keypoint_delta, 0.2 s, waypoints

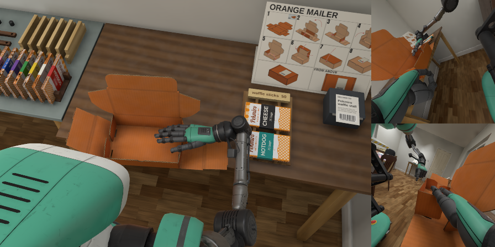R -17 1114 561, -48 85 -20, -87 -45 19, 33, tips 60 100 77, 27 144 97, 4 153 102, -18 145 97, -40 121 87. L -356 1115 452, 19 98 7, -92 20 -33, 0, tips 33 -78 94, 28 -110 121, 5 -40 64, -10 -38 59, -22 -37 54. Base. Camera 1890, 0 85 52, 100 1 0

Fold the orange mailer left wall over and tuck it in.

R491503503497497494504502494t497502498i500500500m500500500r500500500l499500500 L501500501499501499499501499t500499500i500500500m500500500l500500500 B500500500
